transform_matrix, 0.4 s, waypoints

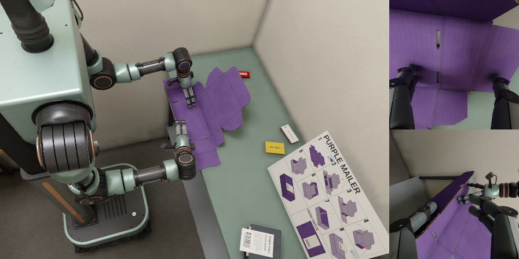R 406 -8 81, 16 86 -48, 10 47 88, 57, tips 0 -40 146, 12 34 146, -12 34 146. L 502 219 17, 14 0 -99, -9 100 -1, 126, tips 0 76 145, 12 -75 146, -12 -74 147. Base. Camera 192 -572 1136, 23 45 -86, 95 -29 10
right matrix: -0.981 0.099 0.165 0.406 0.192 0.468 0.862 -0.008 0.008 0.878 -0.479 0.081; gripper: 0.057; thumb: 0.000 -0.040 0.146; index: 0.012 0.034 0.146; middle: -0.012 0.034 0.146
left matrix: -0.987 -0.086 0.139 0.502 -0.087 0.996 0.001 0.219 -0.138 -0.011 -0.990 0.017; gripper: 0.126; thumb: 0.000 0.076 0.145; index: 0.012 -0.075 0.146; middle: -0.012 -0.074 0.147
base: 0.000 0.000 0.000

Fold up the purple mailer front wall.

right matrix: -0.999 0.028 0.039 0.451 0.048 0.561 0.827 -0.004 0.001 0.828 -0.561 0.075; gripper: 0.047; thumb: 0.000 -0.030 0.145
left matrix: -0.991 -0.081 0.107 0.491 -0.080 0.997 0.016 0.219 -0.108 0.007 -0.994 -0.005; gripper: 0.119; thumb: 0.000 0.060 0.150; index: 0.012 -0.048 0.152
